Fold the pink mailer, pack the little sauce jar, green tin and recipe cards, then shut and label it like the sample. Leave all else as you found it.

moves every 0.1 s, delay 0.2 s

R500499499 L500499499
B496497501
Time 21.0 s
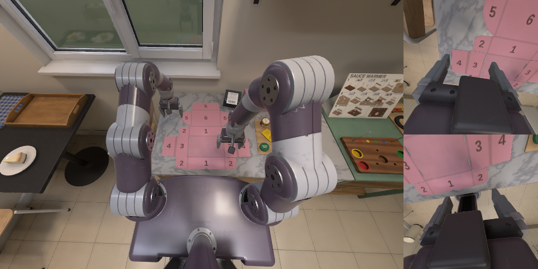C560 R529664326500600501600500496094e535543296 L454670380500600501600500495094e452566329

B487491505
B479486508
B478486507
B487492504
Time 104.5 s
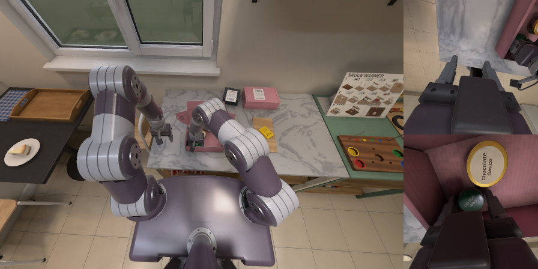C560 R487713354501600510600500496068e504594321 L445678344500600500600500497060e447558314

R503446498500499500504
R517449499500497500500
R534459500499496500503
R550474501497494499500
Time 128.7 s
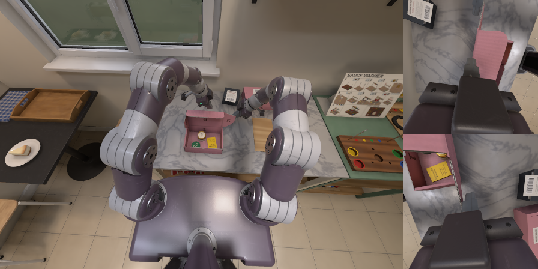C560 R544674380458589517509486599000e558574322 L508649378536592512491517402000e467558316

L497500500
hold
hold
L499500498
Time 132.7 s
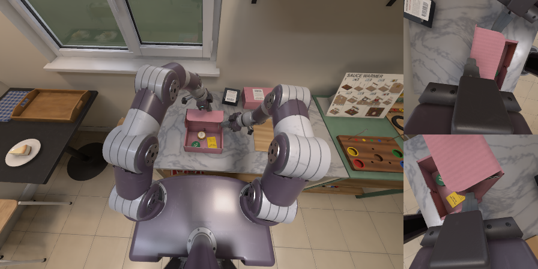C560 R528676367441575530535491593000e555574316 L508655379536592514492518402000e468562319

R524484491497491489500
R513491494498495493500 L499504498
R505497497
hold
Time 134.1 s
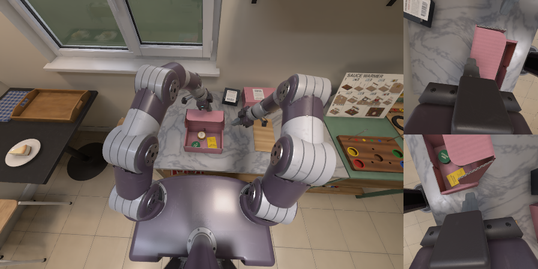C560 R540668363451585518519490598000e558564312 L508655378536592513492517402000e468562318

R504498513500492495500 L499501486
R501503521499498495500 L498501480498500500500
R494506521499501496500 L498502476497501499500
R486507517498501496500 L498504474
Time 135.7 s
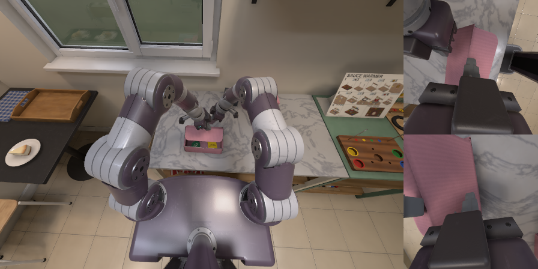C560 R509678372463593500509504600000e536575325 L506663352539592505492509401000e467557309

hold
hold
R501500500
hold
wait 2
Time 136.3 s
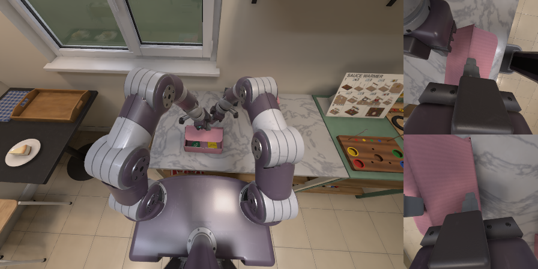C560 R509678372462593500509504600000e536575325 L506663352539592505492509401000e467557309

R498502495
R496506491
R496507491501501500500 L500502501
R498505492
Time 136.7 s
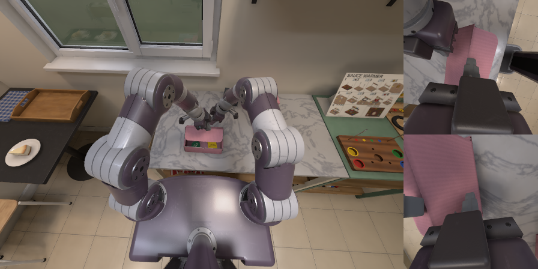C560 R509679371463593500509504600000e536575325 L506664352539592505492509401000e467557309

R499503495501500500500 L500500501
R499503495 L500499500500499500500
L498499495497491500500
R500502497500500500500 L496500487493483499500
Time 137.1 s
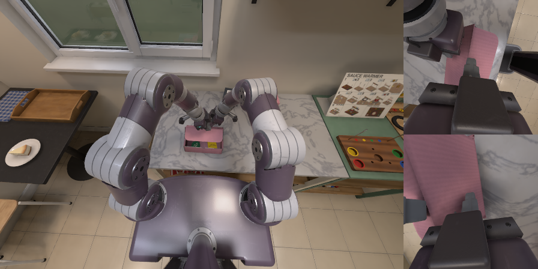C560 R508681369462593502510502600000e535575324 L506663352539592505492509401000e467557309

L495501482490477499500
L495503479488474499500
L496507479487473499500
L497511479487473499500
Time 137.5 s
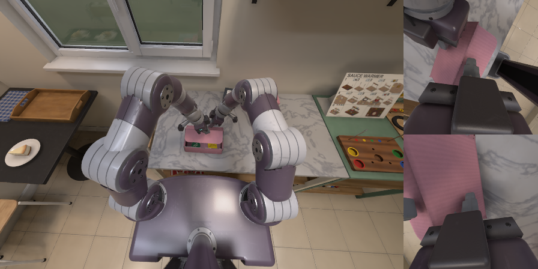C560 R508681368462593502510502600000e535575323 L504664346538592505520497402000e467555307

L498513482489477499500
L499513485492482499500
R500501497 L499515492495490500500
R499501497501500500500 L500517498
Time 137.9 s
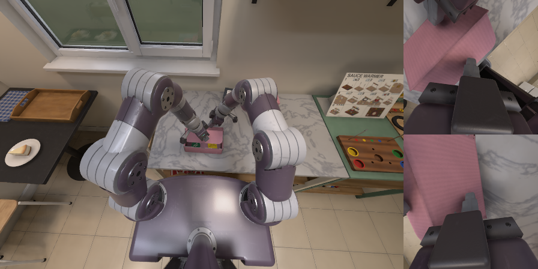C560 R508681368462593502510502600000e535575323 L503669338538592502554480418000e467555306

R499502497 L500516501501500500500
R500502497501500499500 L500514501503500500500
L500513503505500499500
R500501498501500500500 L500513504506500499500
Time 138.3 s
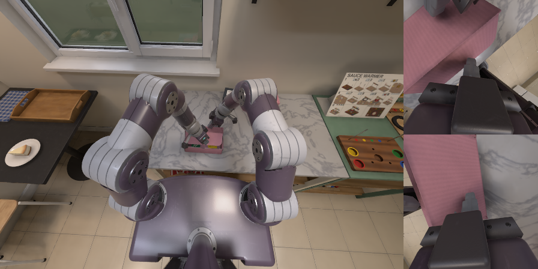C560 R508682367463593503510501600000e535575323 L503676338538592503559478422000e468561308

R500501498 L500512505507500500500
R500501498501500500500 L500511505507500500500
L500507503
hold
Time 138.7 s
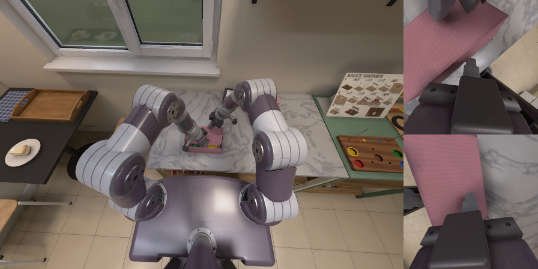C560 R508683367463593504510500600000e535575322 L503682340540591511558484420000e468567306

hold
R500500498501499500500 L500504500500499501500
R499501497501498500500 L500508499500498501500
R499503496502498500500 L500509498
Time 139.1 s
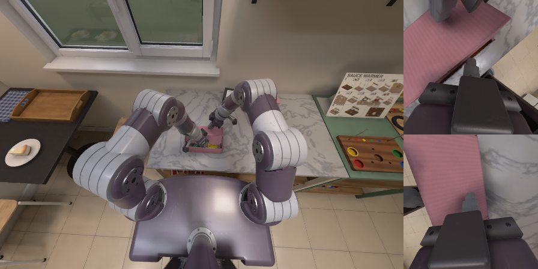C560 R508683367463593504509499600000e535575322 L503683341540591513558486420000e468569305

R500504495 L500509496
R500506495501500500500 L500508493499499500500
R500508494 L499505491498499500500
R500509495 L495496489498500500500
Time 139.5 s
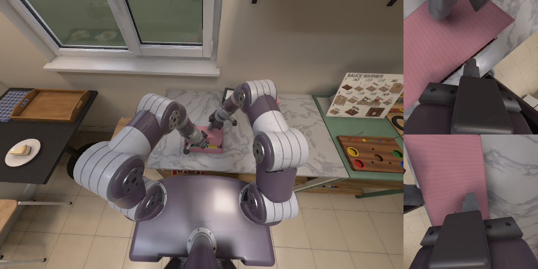C560 R508685365463593506507497600000e535575322 L504688339539591513560486421000e468572305

R500510495 L488486488
R500510496 L478479485
R500509497 L471477484499500500510
R500509497 L471481492498500501508
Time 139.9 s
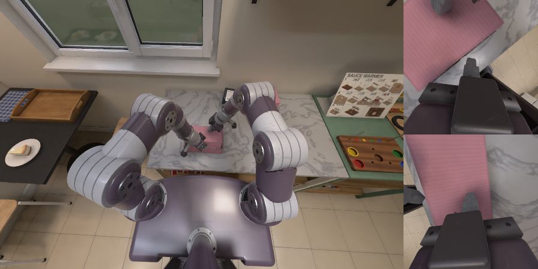C560 R507688364462593506507497600000e535577322 L500685335539591512560484422000e466570302

R500509498 L473487503497500503506
R500510499 L470489510496500504500
R501508499 L465487512496500505509
R501505499 L463486512496500505500
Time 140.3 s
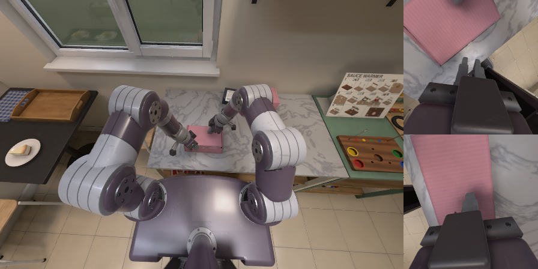C560 R507692363463593506507497600000e535580323 L487677334537593509561484422016e459562301

R500500499 L464486511496500505505
R500489499 L470489509496500504500
R501478498500500500510 L478492506497499504500
R510472490501500499509 L488495502
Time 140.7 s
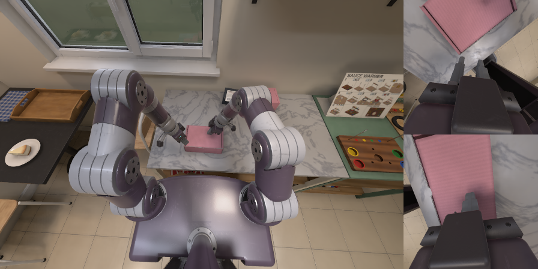C560 R508693363463593506507497600000e535581323 L472671339531595504562483423030e452555306

R521472480501500498507
R528475474501500497500
R532479472501500497508 L501499499
R532482472500500497500
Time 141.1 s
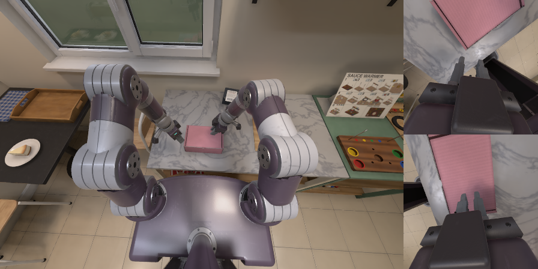C560 R513682357465593508508495600017e537571317 L467670340528596502563483424030e450553308

R530484474500500497504
R524487478
R518490483500500498500
R510494491
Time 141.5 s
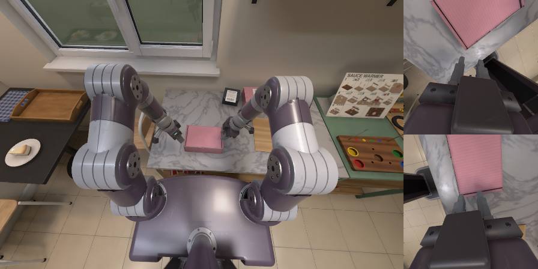C560 R526674346468594509508493599030e544560307 L467670341528596502563483424030e450553308

R503498497
hold
R500500499
hold
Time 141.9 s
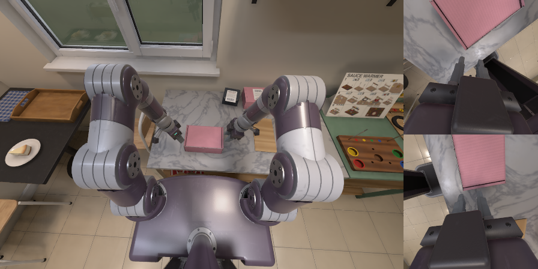C560 R530672343470595509508493599030e546557303 L467670341528596502563484424030e450553308

hold
hold
R500499498 L501499499
hold
hold
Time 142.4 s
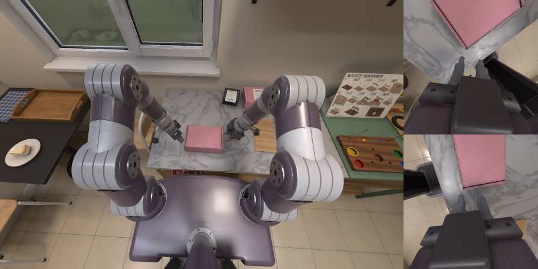C560 R530672343470595509508493599030e546557303 L467670341528596502563484424030e450553308

hold
R501500502501500499500
R505504516504501497500
R511508541510503493500
R517511568517505489500
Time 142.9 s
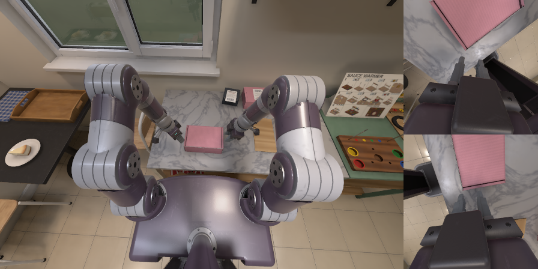C560 R531672345471595510508492599030e546557303 L467670341528596502563484424030e450553308

R521511589523508486500
R522507601528510484500
R521500603531511484500
R518492595532512486500
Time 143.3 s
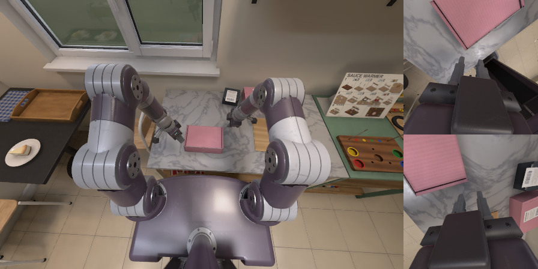C560 R539678376489592537513465593030e545566312 L467670341528596502563484424030e450553308

R514486580531511488500
R509483560527509490500
R505485539520507493500
R502490521512504497500
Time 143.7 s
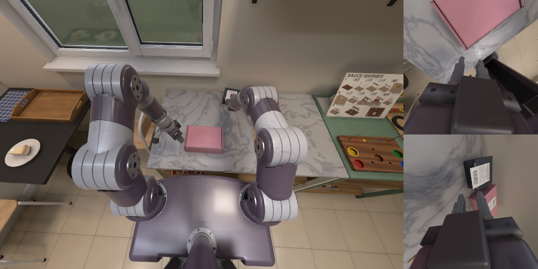C560 R546675414514568572515427567030e541583324 L467670340528596502563484424030e450553307

R500495507506501499500
R500497501
hold
hold
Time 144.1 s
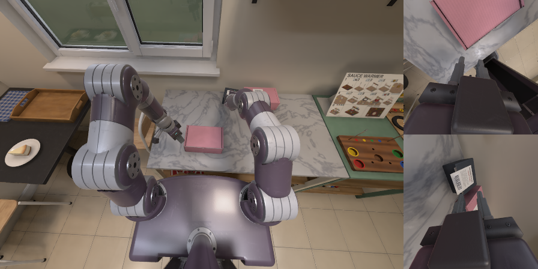C560 R547672422521556580514417555030e538590327 L468670340528596502563484424030e450553307

R501511502504500499500
R502523507507501498500
R503532511510500497500e499551503 Le500501502
R503536512512500497500
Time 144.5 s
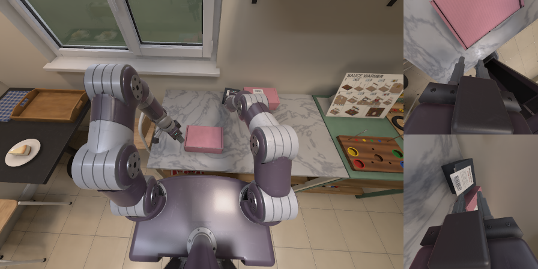C560 R548675423522553582513415551030e538593327 L468670341528596502563484424030e450553308

R502535509510500498500
R501527506508500499500
R502516506505500499500
R503506508
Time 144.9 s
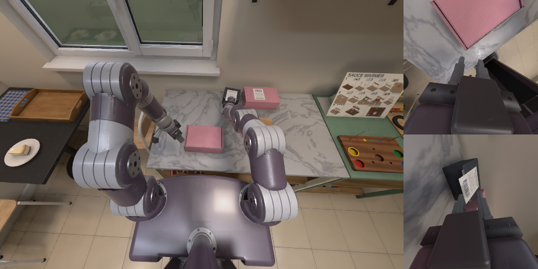C560 R549689428524540588510408539030e538614328 L467669340528596502563484424030e450552307

R503499510
R502497509
R501497505
hold
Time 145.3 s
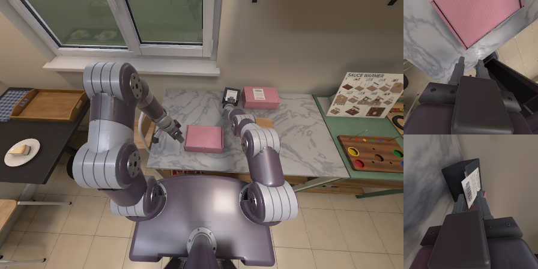C560 R550692433524537590510407536030e539624329 L467669340528596502563484424030e450552308

hold
R500499499500500500470
hold
hold
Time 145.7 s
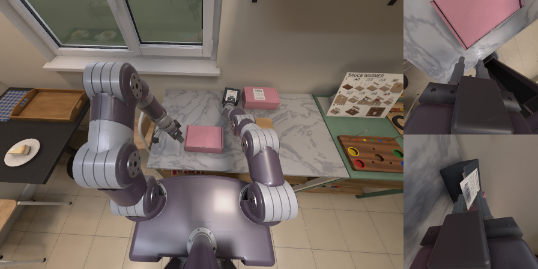C560 R550692434524537590510407536030e539624330 L467669340528596502563484424030e450552308

hold
hold
hold
R501489501497500501500
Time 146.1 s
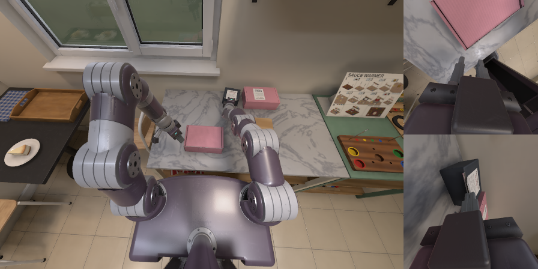C560 R550692434524538589510407536000e539624330 L467669340528596502563484424030e450552308

R502479504494500502500
R503475507493500502500
R503475508493500502500
R503475512493500502500
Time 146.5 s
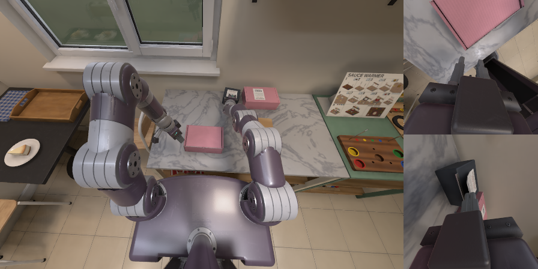C560 R551686435523543587511410541000e539619331 L467669340528596502563483424030e450552308

R504474513493500502500
R502467507494500501500
R497460496496499501500
R485465477
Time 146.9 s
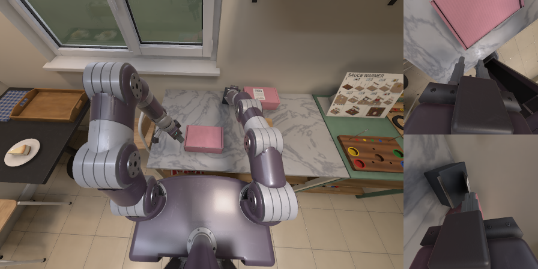C560 R552675440522552582514415551000e541608335 L467669340528596502563483424030e450552307

R473476459500497500500 L501499500500501500495
R464489449500496500500 L503500510502506500500
R460499447500496500500 L506500522504512501491
R459503447500495500500 L509501530505515502500
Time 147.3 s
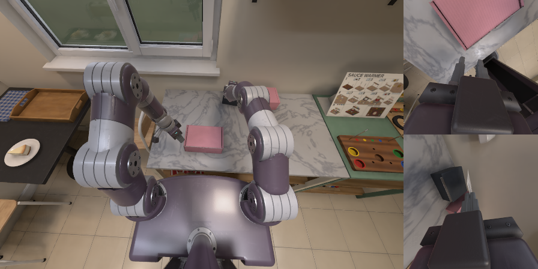C560 R544663429519554582512416553000e538588330 L468669341528596502562484423025e450552308

R460504447499495500500 L510501533505516502495
R459503447499495500500 L510501533505517502500
R458502446500495500500 L510500533506517502495
R459503446500495500500 L510500533506517502500
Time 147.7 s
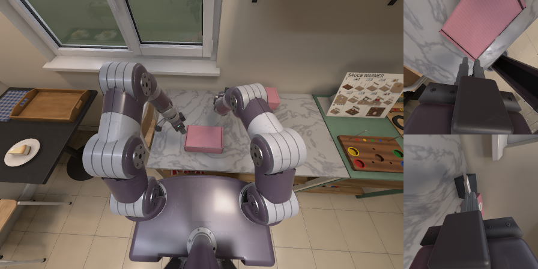C560 R526664407513555583509416554000e529577319 L472670354526597502542490410014e453556314

R459503447500495500500 L510500533506517502500
R460503449500495500500 L510501533506516502500
R464502453500496500500 L510501532506516502491
R471502462500497501500e484500476 L509500530506515502500e504508508
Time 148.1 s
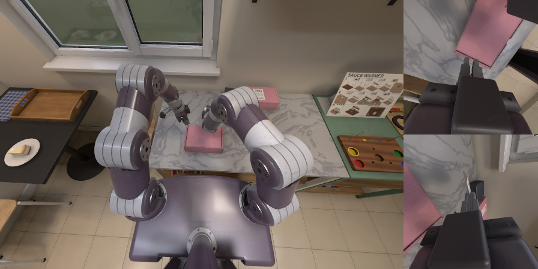C560 R508664384508554584504416554000e519572309 L476670369523597503518499402009e456562321

R479502472500497501500 L507500525505512502500
R488501484 L505500514503507501500
L503499504
hold
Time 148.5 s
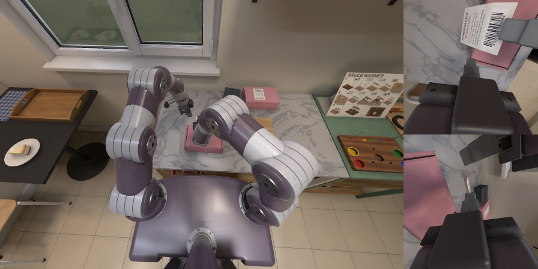C560 R496665370504555584502416555000e511570300 L480671381521598505498505400000e459568327

hold
L500499499500500500500 B499500500
B491497496
B477493490
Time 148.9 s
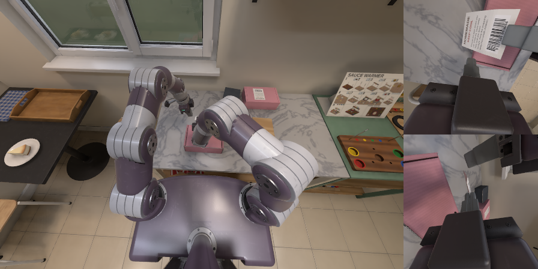C560 R496665369503555584502416555000e510570299 L480671382521598505497506400000e459569327

B467490486
B467489486
B477492490
hold
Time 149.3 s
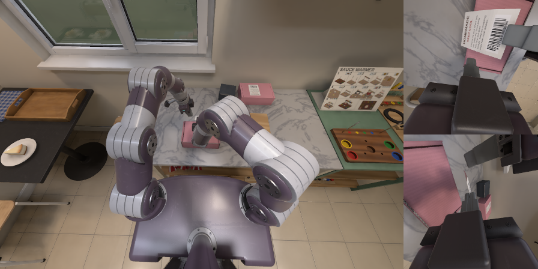C560 R496665368503555584502416554000e510570300 L480670381522598505497506400000e458568328

hold
hold
hold
hold
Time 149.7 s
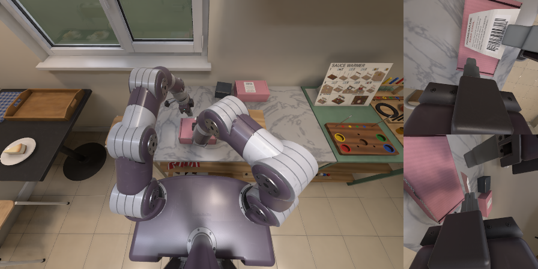C560 R496666370503555584502416555000e510571299 L480671382521598505497506400000e459569327

R502496494501500500500
hold
hold
hold
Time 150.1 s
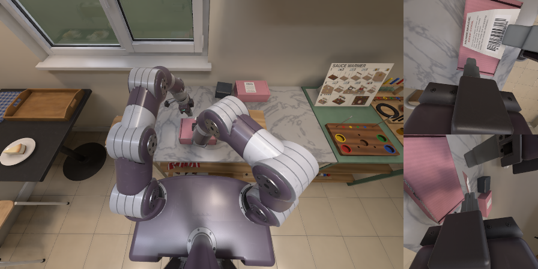C560 R496665369503554584502416554000e510570300 L480670382521598506497506400000e459569328

hold
R500505497 L504501498
R499512496 L508503499
R499514496 L511505500
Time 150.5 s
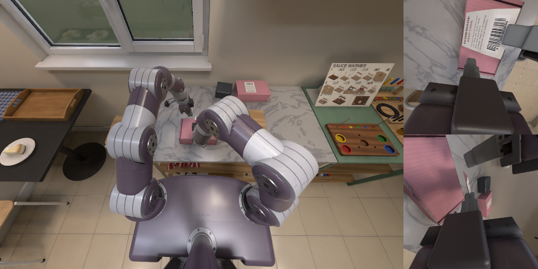C560 R496666369504554584502416554000e510570299 L480671382522598505497506400000e459569327

R499513497 L512507501500501500500
R500512498 L514509500
R500512498 L516509501501501500500
R500512495 L517510500
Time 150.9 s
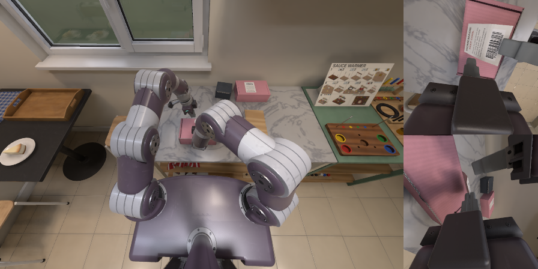C560 R495672368504554584502416554000e508575300 L485674382521598505496506400000e462572328

R500513492 L517511500
R500514491 L516512500
R501515490 L515513500
R500516491 L512514499
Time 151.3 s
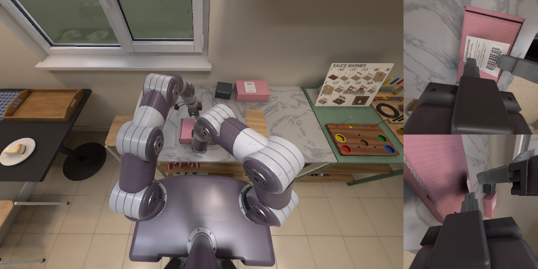C560 R495678366504554584502416554000e506580302 L492679383521598505495506400000e466576330

R500516492 L509514498
R500514494 L508512498501501500500
R500511495 L506511498
R500508497 L505508498
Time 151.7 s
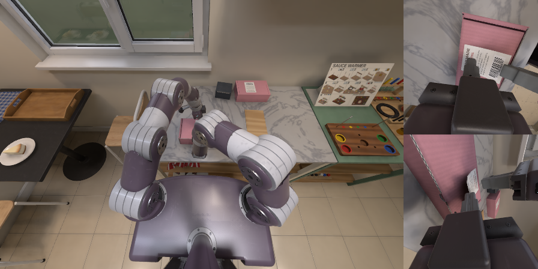C560 R495685363504554584502416554000e504586302 L497685382521598505495506400000e470581331

R500505498 L504507498
R500502498 L502507499
L501507499
L500506499
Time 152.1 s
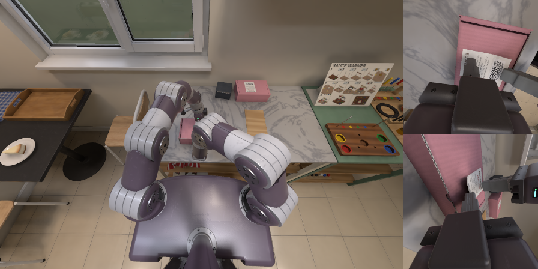C560 R495689362504554584502416554000e502590302 L499690382521598506495507400000e471585332

L500505499
hold
hold
hold
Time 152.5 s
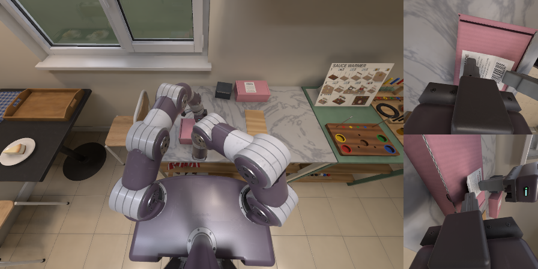C560 R495689362504554584502416554000e502590302 L499692382521598506494507400000e472587332

hold
L501501499
L501502499
hold
hold
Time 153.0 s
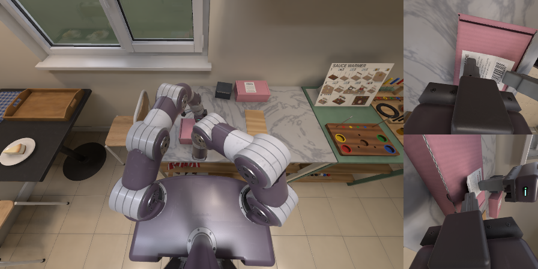C560 R495689362504554584502416554000e502590302 L499692382521598506495507400000e472587332

R500498499500499500510
R500497499500499500509
R500497499
R500497497
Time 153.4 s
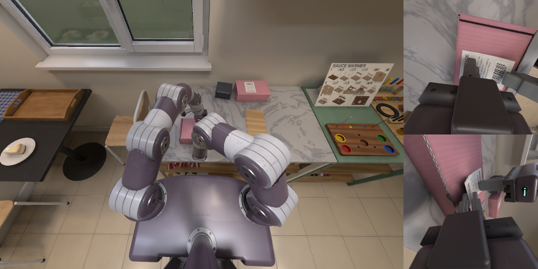C560 R495689362503554584502416554010e503590302 L499692382521598506495507400000e472588333

R501495492
R501492487
R500488483
R502487480500500500506
